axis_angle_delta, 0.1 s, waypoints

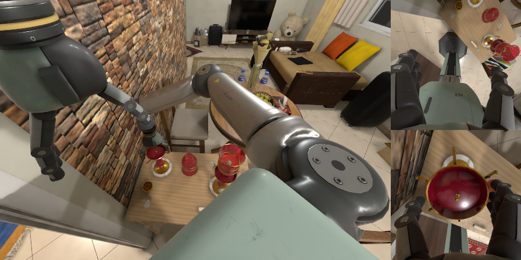R 595 -159 198, 1 3 -100, -15 -99 -3, 118, tips 0 -69 145, 23 68 147, 0 67 147, -23 68 147. L 336 -28 671, 0 0 -100, 0 -100 0, 126, tips 0 76 145, 23 -74 147, 0 -74 147, -23 -74 147. Base. Camera 117 -51 860, 52 -42 -74, -63 -78 0

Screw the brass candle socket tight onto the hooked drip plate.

right position: -0.2 0.0 1.0; gripper: 10.7; thumb: 0.0 0.7 0.0; index: 0.0 -0.7 0.0; middle: 0.0 -0.6 0.0; ring: 0.0 -0.7 0.0
left position: 0.0 0.0 0.0; rotation: -0.53 -0.85 0.03 0.1
base: 0.0 0.0 0.0
